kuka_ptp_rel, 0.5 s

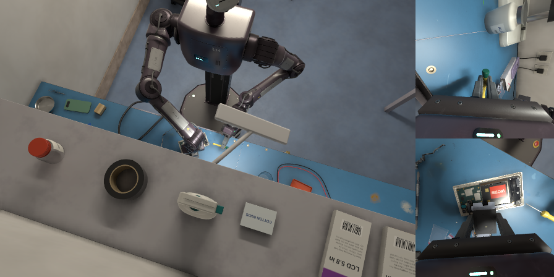R joints 85 -4 -119 66 -67 9 -48, 468 19 38, -7 -8 -99, -51 86 -3, 52. L joints -33 35 -27 125 23 -33 98, 401 171 60, 79 -11 -61, 57 -25 78, 8. Torso joints 748. Base. Camera 781 200 1459, -27 -8 -96, -30 95 0

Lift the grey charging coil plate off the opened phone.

R: PTP_REL {A1 2.07, A2 -2.94, A3 -4.97, A4 -2.04, A5 3.00, A6 2.70, A7 -17.73}
R: GRIP(50.0)
L: GRIP(0.0)
